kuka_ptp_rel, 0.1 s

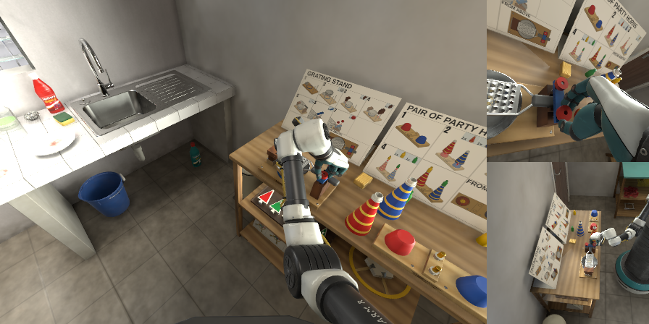R joints 39 -7 78 -42 -101 63, 560 -276 137, 0 1 -100, 30 -95 -1, 21, tips 13 28 124, 24 65 125, 6 63 125, -10 41 58, -22 41 52. Torso joints 353. Base. Head -1 43. Camera 90 -4 657, 71 -1 -70, -1 -100 0

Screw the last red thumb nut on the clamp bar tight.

PTP_REL {A1 1.83, A2 0.08, A3 -3.46, A4 0.05, A5 -2.37, A6 5.77}
GRIP(23.0)
SET_thumb({thumb_x -1.3, thumb_y -4.1, thumb_z 0.5})
SET_index({index_x 0.2, index_y 3.2, index_z 0.6})
SET_middle({middle_x 0.0, middle_y 2.9, middle_z 0.7})
